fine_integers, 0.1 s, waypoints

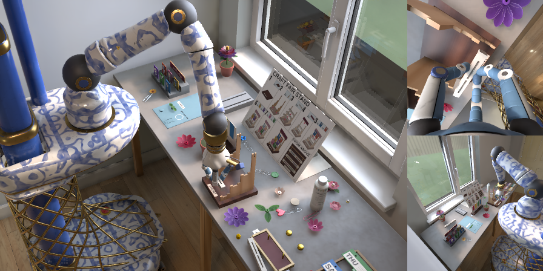R 368 -283 65, 4 -2 -100, -100 6 -4, 8, tips 0 -18 146, 6 7 143, -5 8 143. Base. Camera -213 -1244 1320, 35 64 -69, 88 -48 0
36803,-28345,6477,-21418,22778,-571,834,0,-1793,14625,605,749,14281,-485,752,14307,0,0,0

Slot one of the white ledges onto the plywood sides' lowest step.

36678,-28661,5834,-21428,22783,-910,491,0,483,13404,-881,-530,13065,1206,-790,12857,51,17,8
